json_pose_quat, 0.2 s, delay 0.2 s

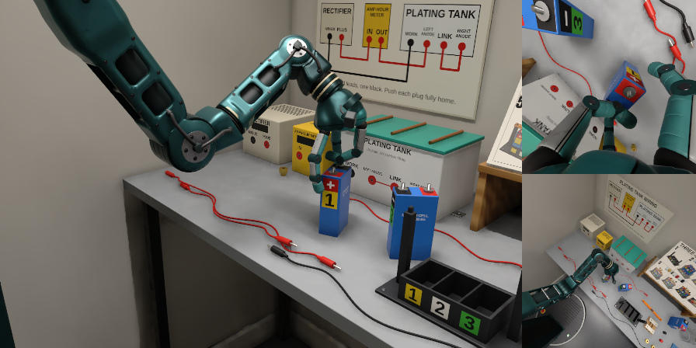R 529 -174 121, 6 -20 -98, -30 93 -21, 98, tips 0 29 106, 62 36 152, -61 35 152. Base. Camera -183 -644 437, 67 66 -35, 70 -71 0
{"arm": {"position": [0.529, -0.174, 0.121], "rotation": [0.017, -0.157, 0.982, -0.102], "gripper": 0.098, "thumb": [0.000, 0.029, 0.106], "index": [0.062, 0.036, 0.152], "middle": [-0.061, 0.035, 0.152]}, "base": [0.000, 0.000, 0.000]}

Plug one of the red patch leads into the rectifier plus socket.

{"arm": {"position": [0.529, -0.174, 0.131], "gripper": 0.095, "thumb": [0.000, 0.028, 0.104], "index": [0.061, 0.035, 0.153]}}
